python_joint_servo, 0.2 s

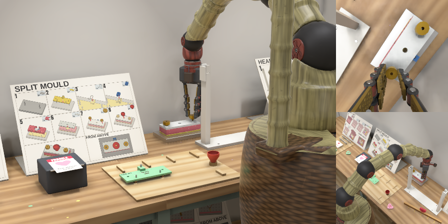R joints 14 52 22 54 0 52 -134, 770 -179 88, 0 0 -100, 86 51 0, 25. Torso joints 262. Camera -741 958 604, 80 -54 -26, -56 -83 -1
arm.servo_j([0.239, 0.909, 0.382, 0.943, 0.001, 0.903, -2.345])
arm.gripper.move(0.025)
torso.move(0.262)

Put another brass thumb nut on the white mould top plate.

arm.servo_j([0.239, 0.917, 0.384, 0.940, 0.002, 0.896, -2.345])
arm.gripper.move(0.012)
